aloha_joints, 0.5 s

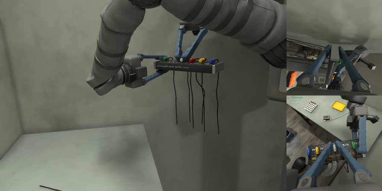R joints 157 -15 -130 102 33 37 -91, 327 271 313, -9 64 -77, 99 14 0, 9. L joints -40 122 1 103 -117 -99 166, 419 262 281, -6 -100 4, 3 4 100, 24. Camera -161 899 417, 71 -65 -28, -69 -73 -5
[-0.699, 2.135, 0.023, 1.793, -2.043, -1.733, 2.900, 0.19, 2.746, -0.259, -2.267, 1.775, 0.575, 0.644, -1.584, 0.07]

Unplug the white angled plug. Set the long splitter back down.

[-0.751, 2.137, 0.039, 1.781, -2.040, -1.736, 2.883, 0.00, 2.747, -0.259, -2.267, 1.776, 0.576, 0.644, -1.584, 0.00]
